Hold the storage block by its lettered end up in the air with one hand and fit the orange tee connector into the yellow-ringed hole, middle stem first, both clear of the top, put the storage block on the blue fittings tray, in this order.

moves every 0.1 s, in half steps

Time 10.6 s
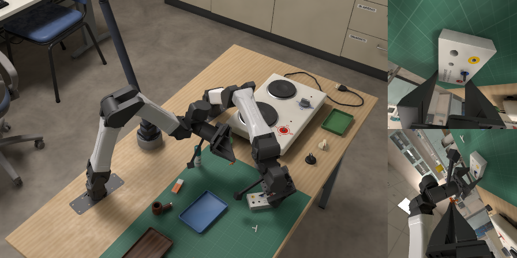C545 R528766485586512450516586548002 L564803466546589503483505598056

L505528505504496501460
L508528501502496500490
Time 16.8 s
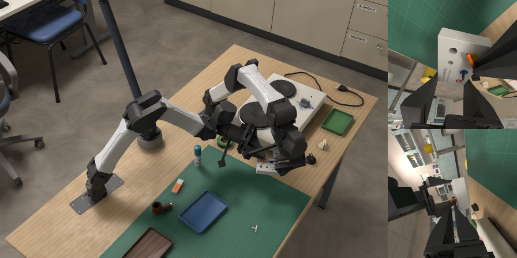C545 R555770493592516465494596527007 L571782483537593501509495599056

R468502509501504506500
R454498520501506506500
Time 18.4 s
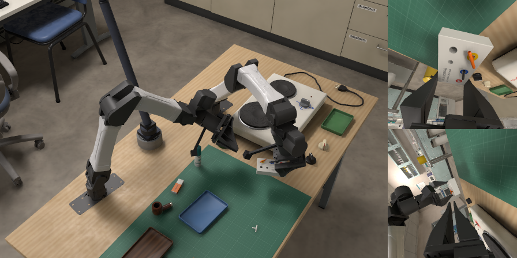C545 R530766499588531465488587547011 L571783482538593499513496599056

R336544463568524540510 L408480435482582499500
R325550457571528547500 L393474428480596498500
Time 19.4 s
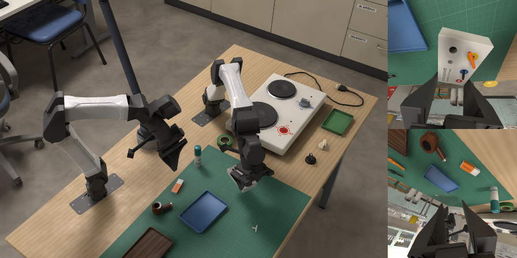C545 R477768480560579486492523597041 L538785466516592464589503546056

R359516483553514532500 L389500438488604500500
R403514497 L390506446492604501500
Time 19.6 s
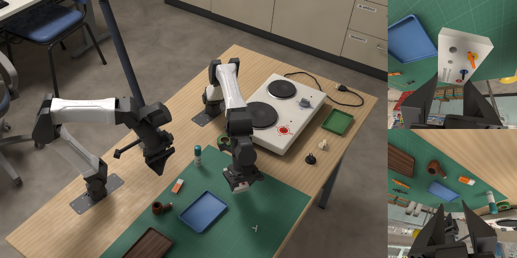C545 R467768476554584493497510599041 L531785463508591460596503527056

R440514506 L388514454495604503500
L387518462497604504500
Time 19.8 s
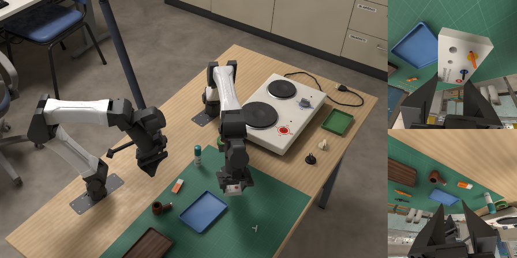C545 R462768476551586497499504600041 L524785460500591458600503507056

R478512510509496508500 L386520468499606504500
L385522474501606504500
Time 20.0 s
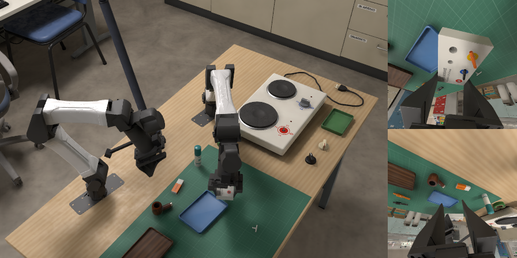C545 R461768476550587500498501600041 L518786457491590458599503486056

L386526476501606504500
L388536466496604501500
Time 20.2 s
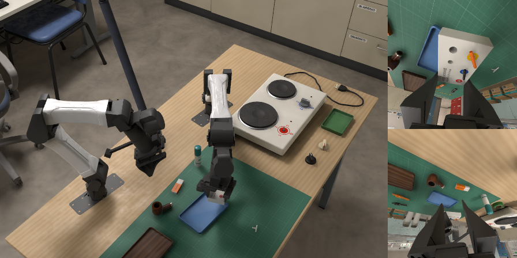C545 R461768477549587500498501600041 L511787455482590461594504466056

L396550457492596499500
L421576456494572497500
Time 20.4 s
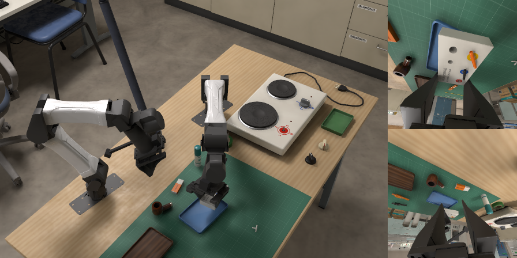C545 R461768477549587501498501600041 L504789452475590464585503447056

L446592460494546497500
L471568470494524497500
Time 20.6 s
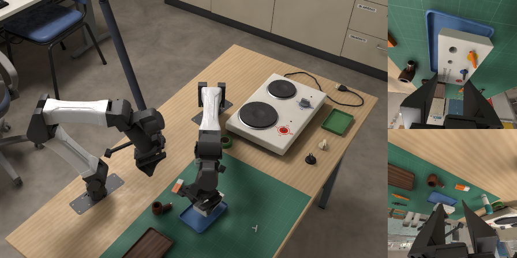C545 R461768477549587501498501600041 L499794449470589467577501436056

L489532482490510498500
L497508485
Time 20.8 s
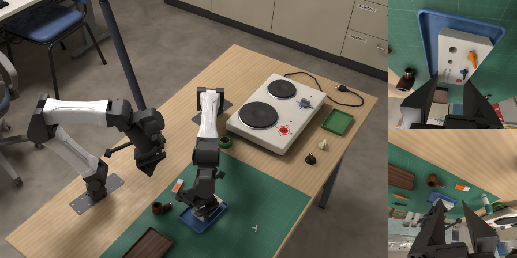C545 R461768477549587501498501600041 L498799449470590468574502433056

L497500491492504501500
L498494498494502499500
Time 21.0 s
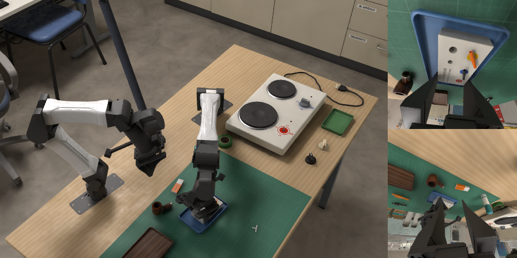C545 R461768477549587501498501600041 L498801449470590468574501433056

L498498502498502500500
hold
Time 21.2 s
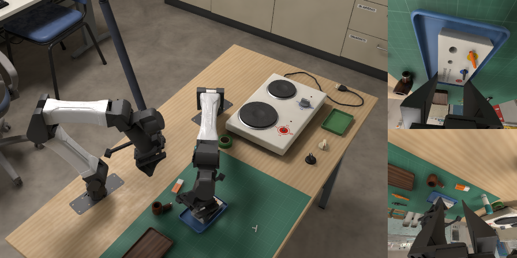C545 R461768477549587501498501600041 L498801449470590468574501433056

hold
L498494500496502499510
L496490497496502501508
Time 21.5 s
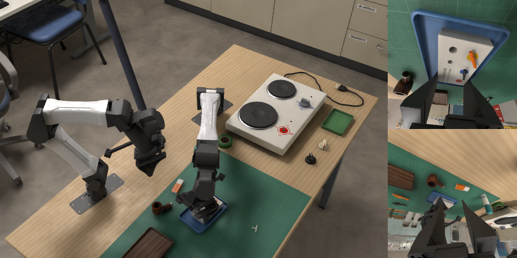C545 R461768477549587501498501600041 L498801449470590468574501433056

L495490503498502500500
L499486508502502500500
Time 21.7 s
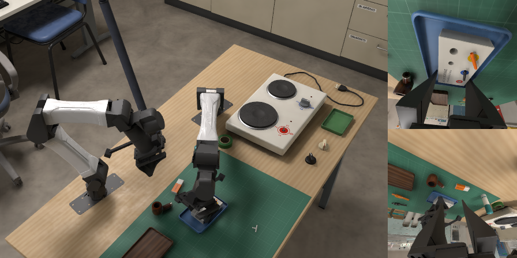C545 R461768477549587501498501600041 L498801449469590468574502433064

L498482514506502499500
L499466518510502500500
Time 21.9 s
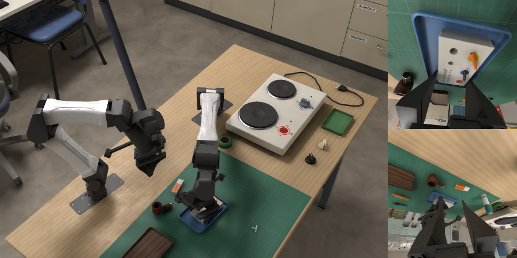C545 R461768477549587501498501600041 L498801449469590468574502433064

L500410514500502500500
L500356502485502503508
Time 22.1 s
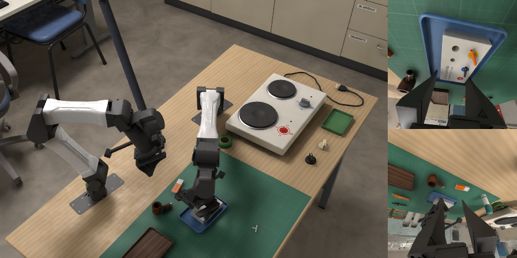C545 R461768477549587501498501600041 L498797450469590469574502433064

L500354500475502504500
L501366508469502505500
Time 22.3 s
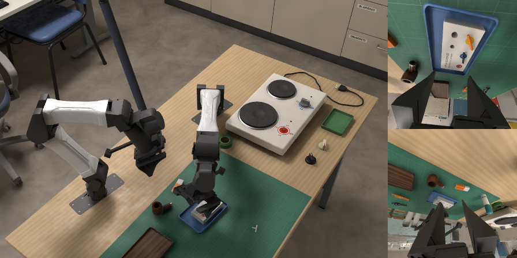C545 R461768477549587501498501600041 L498791449469589466574500433072

L501380527
L503402541477502504500
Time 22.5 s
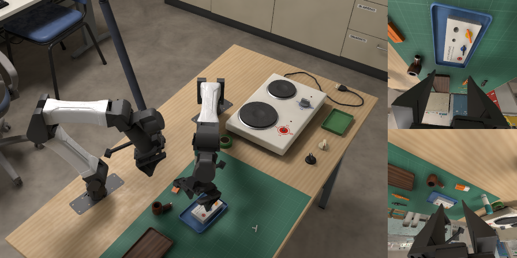C545 R461768477549587501498501600041 L499783451469587462575498433072

L501434531
hold
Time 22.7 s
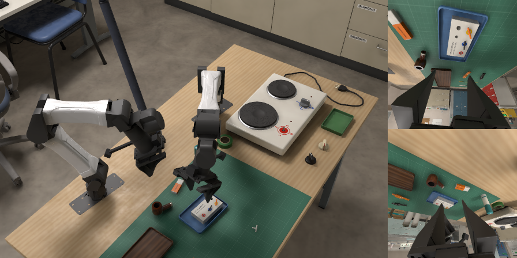C545 R461768477549587501498501600041 L499778453469586459575495434072

hold
hold
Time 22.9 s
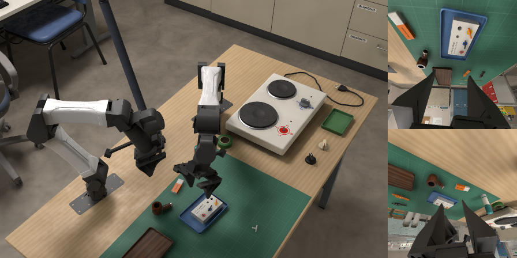C545 R461768477549587501498501600041 L499776455469585458575494434072

hold
hold
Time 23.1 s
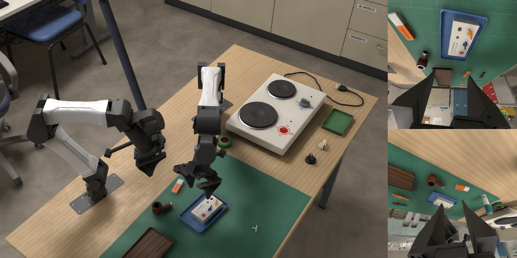C545 R461768477549587501498501600041 L499776455469585458575495434072

hold
hold
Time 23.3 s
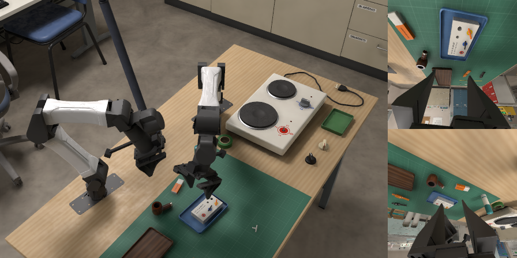C545 R461768477549587501498501600041 L499776455469585458575494434072

hold
hold
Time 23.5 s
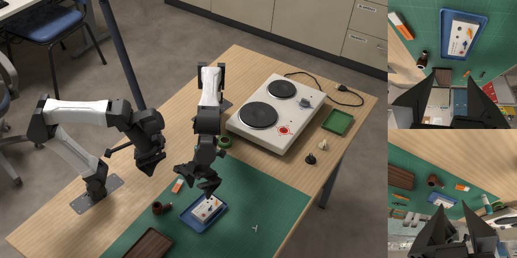C545 R461768477549587501498501600041 L499776455469585457575494434072

hold
hold
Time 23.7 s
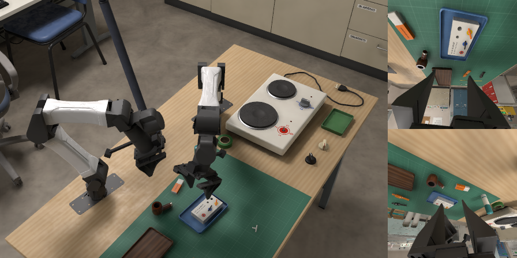C545 R461768477549587501498501600041 L499776455469585457575494434072

done
